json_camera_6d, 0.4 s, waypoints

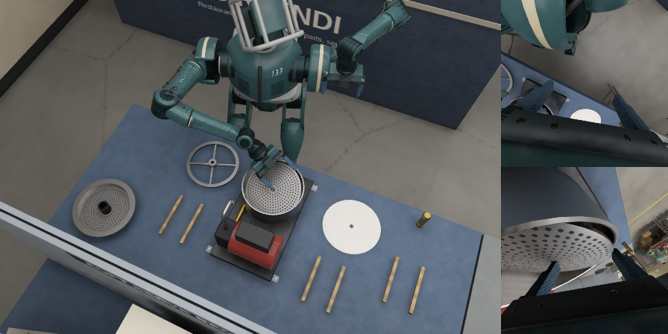R 118 39 1566, 65 67 37, 72 -70 -1, 96. L 316 -265 1502, 4 48 88, 99 9 -10, 110. Base. Camera 1509, -4 -48 -88
{"right": {"position": [0.118, 0.039, 1.566], "rotation": [-0.252, -0.270, 0.929, 0.718, -0.696, -0.008], "gripper": 0.096}, "left": {"position": [0.316, -0.265, 1.502], "rotation": [0.130, -0.872, 0.472, 0.991, 0.095, -0.098], "gripper": 0.110}, "base": [0.000, 0.000, 0.000]}

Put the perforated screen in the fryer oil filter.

{"right": {"position": [0.117, 0.039, 1.566], "rotation": [-0.251, -0.268, 0.930, 0.719, -0.695, -0.006], "gripper": 0.110}, "left": {"position": [0.316, -0.265, 1.502], "rotation": [0.130, -0.872, 0.473, 0.991, 0.095, -0.098], "gripper": 0.110}, "base": [0.000, 0.000, 0.000]}
